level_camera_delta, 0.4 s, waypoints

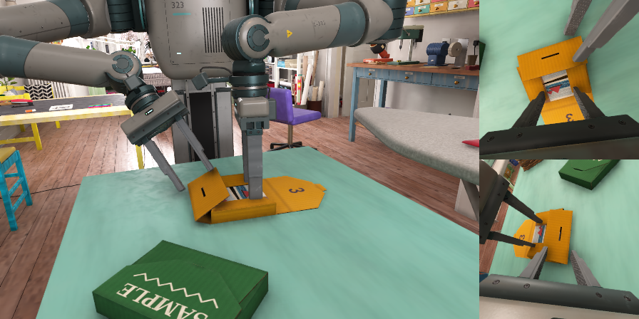R -101 244 620, 54 77 -34, -84 50 -20, 59. L 16 249 581, 1 100 -3, -9 3 100, 73. Base. Camera 280, -1 33 95, 100 4 0

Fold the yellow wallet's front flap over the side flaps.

R505502500501500498499 L500504500499500500499
